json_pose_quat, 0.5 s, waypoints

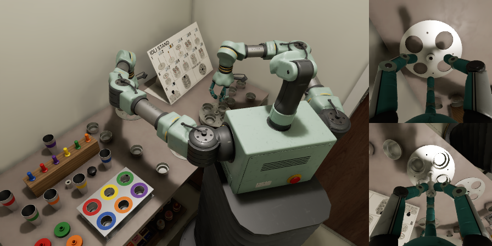R 463 2 151, 0 1 -100, -65 76 1, 15, tips 0 -13 146, 13 9 146, -15 9 146. L 616 410 58, 0 0 -100, -56 -83 0, 62, tips 0 39 146, 34 -20 147, -34 -19 146. Base. Camera -440 409 969, 67 -18 -72, -22 -98 4
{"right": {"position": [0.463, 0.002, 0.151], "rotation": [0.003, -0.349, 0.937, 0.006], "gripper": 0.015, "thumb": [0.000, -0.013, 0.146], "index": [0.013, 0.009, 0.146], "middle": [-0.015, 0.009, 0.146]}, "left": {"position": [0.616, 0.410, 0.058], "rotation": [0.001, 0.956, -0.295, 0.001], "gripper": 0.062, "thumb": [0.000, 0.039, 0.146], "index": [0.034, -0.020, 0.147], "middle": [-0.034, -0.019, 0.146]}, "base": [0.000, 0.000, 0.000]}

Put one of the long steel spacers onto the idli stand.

{"right": {"position": [0.462, 0.002, 0.084], "rotation": [0.002, -0.349, 0.937, 0.001], "gripper": 0.000, "thumb": [-0.001, -0.003, 0.141], "index": [-0.003, 0.002, 0.138], "middle": [0.002, 0.000, 0.136]}}
